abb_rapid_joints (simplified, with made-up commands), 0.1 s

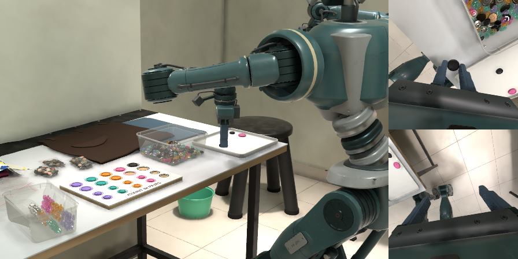R joints 108 73 -92 124 -77 99 -125, 352 -298 221, 0 0 -100, -5 -100 0, 110. L joints 76 48 -91 129 76 -87 131, 330 152 61, 0 0 -100, 76 -65 1, 27. Torso joints 307. Base. Camera -876 1333 602, 72 -63 -29, -66 -75 1
T_ROB_R: MoveAbsJ [107.6,72.9,-91.6,123.9,-77.0,99.5,-125.2], v10, fine, tool0;
T_ROB_R: g_MoveTo 110.0;
T_ROB_L: MoveAbsJ [76.0,48.2,-90.7,129.2,75.6,-87.0,131.0], v10, fine, tool0;
T_ROB_L: g_MoveTo 26.5;
Set_torso [306.7];
Set_base [0.0,0.0,0.0];

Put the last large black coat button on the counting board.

T_ROB_L: MoveAbsJ [75.4,60.0,-91.0,133.8,75.4,-85.4,117.0], v500, fine, tool0;
T_ROB_L: g_MoveTo 21.6;
Set_base [-0.2,0.0,0.0];
